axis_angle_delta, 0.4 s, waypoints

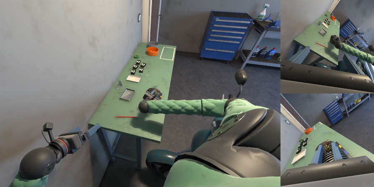R 662 -597 84, 45 -86 -23, -87 -37 -33, 29. L 524 -51 281, 48 -76 -43, -64 -64 42, 110. Camera 126 -53 798, 58 -43 -69, -59 -81 0

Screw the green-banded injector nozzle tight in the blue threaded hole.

right position: -0.1 0.0 0.1; rotation: 0.89 0.35 0.29 2.3
left position: 0.0 0.0 0.0; rotation: -0.67 -0.74 0.03 0.1
